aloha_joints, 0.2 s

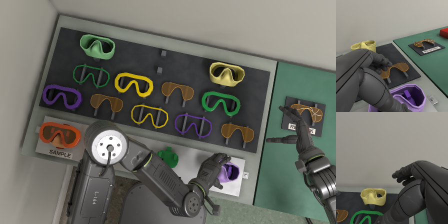R joints 45 74 -31 120 -103 48 -111, 524 -234 262, 21 71 -67, 98 -20 9, 81, tips 13 -10 103, 18 89 104, 3 90 105, -11 90 102, -24 88 86. L joints 106 4 -116 131 -152 72 -22, 360 -138 131, 7 -58 -81, -99 4 -11, 81, tips 13 8 104, 17 -87 105, 4 -88 105, -10 -88 102, -23 -86 87. Torso joints 652. Base. Camera 367 61 1146, 14 2 -99, 21 -98 1
[1.853, 0.069, -2.020, 2.287, -2.659, 1.253, -0.381, 1.00, 0.013, 0.008, 0.104, 0.017, -0.087, 0.105, 0.004, -0.088, 0.105, -0.010, -0.088, 0.102, -0.023, -0.086, 0.087, 0.786, 1.290, -0.546, 2.095, -1.800, 0.836, -1.945, 1.00, 0.013, -0.010, 0.103, 0.018, 0.089, 0.104, 0.003, 0.090, 0.105, -0.011, 0.090, 0.102, -0.024, 0.088, 0.086, 0.652, 0.000, 0.000, 0.000]

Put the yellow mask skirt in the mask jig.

[1.860, 0.073, -2.012, 2.288, -2.649, 1.251, -0.385, 1.00, 0.013, 0.008, 0.104, 0.017, -0.087, 0.105, 0.004, -0.089, 0.105, -0.010, -0.088, 0.102, -0.023, -0.087, 0.087, 0.786, 1.289, -0.546, 2.094, -1.800, 0.837, -1.945, 1.00, 0.013, -0.010, 0.103, 0.018, 0.089, 0.104, 0.003, 0.090, 0.105, -0.011, 0.090, 0.102, -0.024, 0.088, 0.086, 0.652, 0.000, 0.000, 0.000]
